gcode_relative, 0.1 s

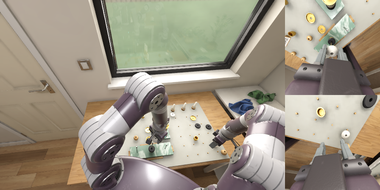R 441 -337 117, -1 1 -100, 80 -60 -1, 51. L 314 35 201, -1 1 -100, -51 -86 0, 38. Base. Camera 18 24 905, 64 22 -74, 32 -95 0

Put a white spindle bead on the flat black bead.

T1 G91 G1 X0.3 Y-23.3 Z-7.7 A0.1 B0.0 C0.8 S50.6
T2 G91 G1 X0.0 Y0.0 Z0.0 A0.0 B0.0 C0.0 S28.6
